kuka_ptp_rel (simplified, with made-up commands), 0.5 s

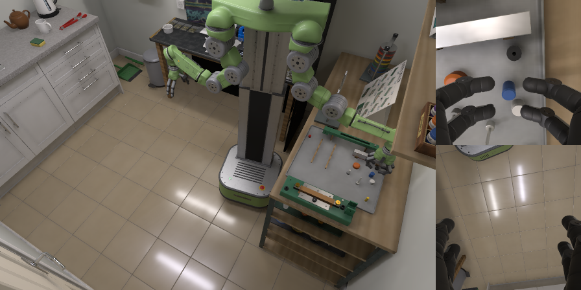R joints 101 -34 68 81 115 154 32, 21 -513 144, 0 0 -100, 95 -31 0, 126, tips 18 -74 147, 18 74 147, -18 74 147, -18 -74 147. L joints 76 15 47 28 36 -109 -152, 203 696 57, 1 -1 -100, 35 94 0, 29, tips 19 23 131, 18 -23 131, -18 -23 131, -18 23 131. Torso joints 792. Base. Camera 1246 241 1341, -57 -24 -79, -34 94 -4

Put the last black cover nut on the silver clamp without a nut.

R: PTP_REL {A1 0.04, A2 -0.06, A3 0.03, A4 0.04, A5 0.01, A6 0.01, A7 -0.04}
L: PTP_REL {A1 2.04, A2 4.32, A3 -5.76, A4 -1.63, A5 -2.01, A6 4.23, A7 -4.09}
L: GRIP(30.0)
